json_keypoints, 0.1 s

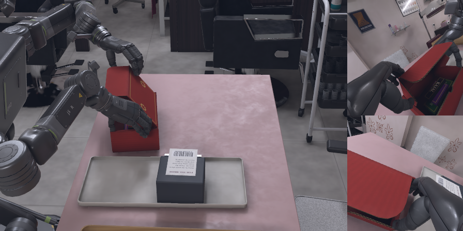R 471 -96 88, -3 30 -95, 100 8 -1, 79, tips 15 0 124, 21 94 125, 4 93 125, -12 94 122, -27 94 107. L 441 106 153, 34 -39 -86, -80 36 -48, 53, tips 13 -15 124, 21 -86 125, 4 -80 125, -12 -74 121, -28 -76 109. Base. Camera 710 -1306 908, -7 84 -54, 100 7 -3
{"right": {"points": [474.6, -131.5, 202.3, 421.7, -99.6, 88.0, 520.5, -91.8, 87.5], "thumb": [15.1, -0.4, 124.1], "index": [21.5, 94.3, 125.4], "middle": [4.3, 93.2, 124.9], "ring": [-12.5, 93.6, 121.7], "little": [-27.1, 94.4, 107.2]}, "left": {"points": [400.1, 152.2, 255.9, 412.3, 119.1, 135.5, 470.5, 92.8, 170.7], "thumb": [13.3, -14.8, 123.7], "index": [20.6, -85.9, 125.3], "middle": [4.3, -79.5, 125.0], "ring": [-12.1, -74.1, 121.4], "little": [-27.6, -76.3, 109.1]}, "base": [0.0, 0.0, 0.000]}

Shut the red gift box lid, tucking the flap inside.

{"right": {"points": [473.9, -129.9, 185.7, 427.1, -98.8, 71.6, 511.1, -92.1, 70.1], "thumb": [12.0, 5.5, 124.6], "index": [20.3, 90.7, 125.9], "middle": [4.4, 93.0, 124.9], "ring": [-12.5, 93.8, 121.7], "little": [-27.3, 95.2, 106.9]}, "left": {"points": [406.3, 146.2, 261.8, 393.9, 123.9, 136.5, 471.1, 92.4, 165.6], "thumb": [14.8, -5.1, 123.7], "index": [20.6, -90.8, 125.3], "middle": [4.3, -90.0, 125.0], "ring": [-12.1, -87.7, 121.4], "little": [-27.1, -88.4, 109.1]}}
